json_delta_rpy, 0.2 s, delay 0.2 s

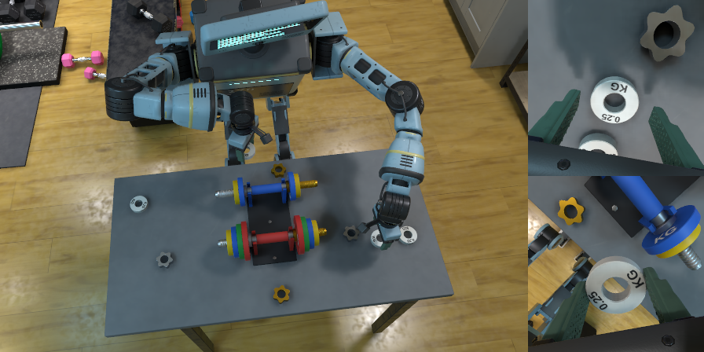R 374 -55 996, 0 0 -100, 87 -50 1, 58. L 646 337 849, 1 1 -100, -100 -6 -1, 76. Base. Camera 1122 -49 2151, -49 3 -87, 11 99 -2

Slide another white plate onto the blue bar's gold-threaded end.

{"right": {"grip": 0.44}, "left": {"position": {"x": -0.4, "y": 0.6, "z": -11.8}, "rotation": {"roll": 0.0, "pitch": 0.3, "yaw": 0.0}}}
